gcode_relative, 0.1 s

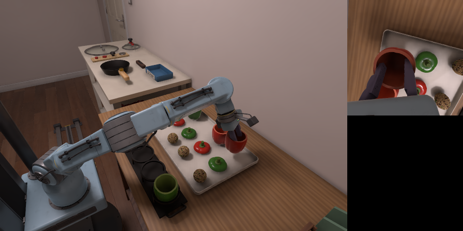R 664 -313 115, 20 -41 -89, -90 -43 0, 39. Camera 223 -631 587, 40 70 -59, 87 -50 0

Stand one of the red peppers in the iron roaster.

G91 G1 X-21.5 Y5.1 Z3.7 A0.0 B0.3 C1.6 S39.9
